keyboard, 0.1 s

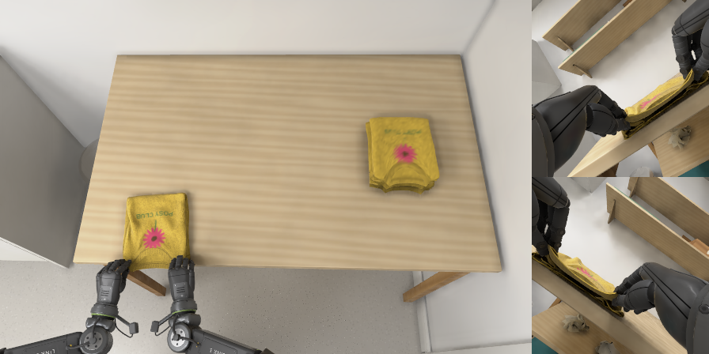R -279 1127 256, -17 64 75, -4 -77 64, 0, tips 12 37 105, 19 44 106, 2 44 106, -10 38 102, -23 40 92. L -414 1125 250, 13 64 76, 0 77 -64, 0, tips 13 -35 105, 18 -45 106, 3 -41 106, -11 -38 102, -24 -40 92. Base. Camera 1952, -3 91 41, 100 4 0

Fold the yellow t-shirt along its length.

-
